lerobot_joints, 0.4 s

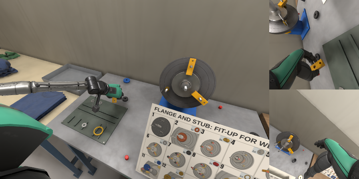R joints 125 35 -72 81 -95 106 -135, 474 -151 594, 0 0 -100, 100 0 0, 96, tips 15 -12 123, 21 106 124, 4 106 125, -13 107 122, -28 104 102. L joints 63 80 -87 107 52 -29 -25, 493 372 72, 43 44 -79, -53 83 18, 20, tips 15 -29 124, 24 -64 125, 6 -64 125, -10 -42 56, -22 -42 51. Torso joints 365. Base. Head 26 39. Camera 89 37 566, 68 33 -65, 43 -90 -1
{"right_j1.pos": 125.4, "right_j2.pos": 35.3, "right_j3.pos": -71.9, "right_j4.pos": 80.9, "right_j5.pos": -95.2, "right_j6.pos": 105.7, "right_j7.pos": -135.5, "right_grip.pos": 100, "right_thumb_x.pos": 14.9, "right_thumb_y.pos": -12.0, "right_thumb_z.pos": 123.1, "right_index_x.pos": 21.1, "right_index_y.pos": 105.6, "right_index_z.pos": 124.2, "right_middle_x.pos": 3.9, "right_middle_y.pos": 106.3, "right_middle_z.pos": 125.3, "right_ring_x.pos": -12.5, "right_ring_y.pos": 106.7, "right_ring_z.pos": 121.6, "right_little_x.pos": -28.1, "right_little_y.pos": 104.4, "right_little_z.pos": 102.2, "left_j1.pos": 62.7, "left_j2.pos": 79.6, "left_j3.pos": -86.9, "left_j4.pos": 107.1, "left_j5.pos": 51.6, "left_j6.pos": -28.6, "left_j7.pos": -24.8, "left_grip.pos": 21, "left_thumb_x.pos": 15.4, "left_thumb_y.pos": -28.8, "left_thumb_z.pos": 124.1, "left_index_x.pos": 23.8, "left_index_y.pos": -63.9, "left_index_z.pos": 124.8, "left_middle_x.pos": 5.8, "left_middle_y.pos": -63.5, "left_middle_z.pos": 124.8, "left_ring_x.pos": -9.8, "left_ring_y.pos": -42.1, "left_ring_z.pos": 56.1, "left_little_x.pos": -22.0, "left_little_y.pos": -42.3, "left_little_z.pos": 51.0, "t1.pos": 364.8, "forward.pos": 0.0, "left.pos": 0.0, "turn_left.pos": 0.0, "pan.pos": 25.6, "tilt.pos": 39.2}

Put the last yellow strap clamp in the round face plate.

{"right_j1.pos": 125.4, "right_j2.pos": 35.4, "right_j3.pos": -71.9, "right_j4.pos": 81.0, "right_j5.pos": -95.2, "right_j6.pos": 105.7, "right_j7.pos": -135.5, "right_grip.pos": 100, "right_thumb_x.pos": 14.9, "right_thumb_y.pos": -12.0, "right_thumb_z.pos": 123.1, "right_index_x.pos": 21.1, "right_index_y.pos": 105.6, "right_index_z.pos": 124.3, "right_middle_x.pos": 3.9, "right_middle_y.pos": 106.3, "right_middle_z.pos": 125.3, "right_ring_x.pos": -12.6, "right_ring_y.pos": 106.7, "right_ring_z.pos": 121.6, "right_little_x.pos": -28.2, "right_little_y.pos": 104.3, "right_little_z.pos": 102.2, "left_j1.pos": 64.9, "left_j2.pos": 77.9, "left_j3.pos": -87.0, "left_j4.pos": 112.3, "left_j5.pos": 50.4, "left_j6.pos": -33.1, "left_j7.pos": -38.6, "left_grip.pos": 5, "left_thumb_x.pos": 19.1, "left_thumb_y.pos": -61.3, "left_thumb_z.pos": 110.4, "left_index_x.pos": 21.5, "left_index_y.pos": -48.5, "left_index_z.pos": 119.0, "left_middle_x.pos": 5.3, "left_middle_y.pos": -48.2, "left_middle_z.pos": 117.8, "left_ring_x.pos": -9.9, "left_ring_y.pos": -41.9, "left_ring_z.pos": 56.4, "left_little_x.pos": -21.3, "left_little_y.pos": -41.4, "left_little_z.pos": 51.6, "t1.pos": 364.9, "forward.pos": 0.0, "left.pos": 0.0, "turn_left.pos": 0.0, "pan.pos": 25.6, "tilt.pos": 39.2}
